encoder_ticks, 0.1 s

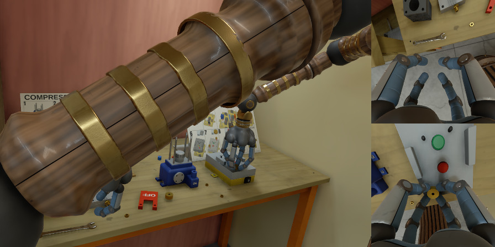R joints 56 84 -127 106 71 -56 -140, 575 -332 89, 1 -1 -100, -95 -30 0, 27, tips 0 -23 178, 23 0 178, 0 24 179, -24 0 179. L joints 87 63 -119 132 -151 79 -19, 531 347 164, 40 10 -91, 27 -96 2, 43, tips 0 31 178, 31 0 179, 0 -31 179, -31 0 179. Torso joints 618. Camera -85 634 601, 69 -66 -29, -66 -74 11
2690,3009,599,3255,2856,1406,455,27,0,-23,178,23,0,178,0,24,179,-24,0,179,3036,2761,693,3545,324,2951,1830,43,0,31,178,31,0,179,0,-31,179,-31,0,179,618

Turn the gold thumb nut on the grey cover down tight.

2679,3022,584,3252,2864,1426,335,26,0,-21,178,21,0,178,0,23,179,-24,0,179,3036,2760,691,3544,323,2950,1830,43,0,31,179,32,0,179,0,-32,179,-31,0,179,619
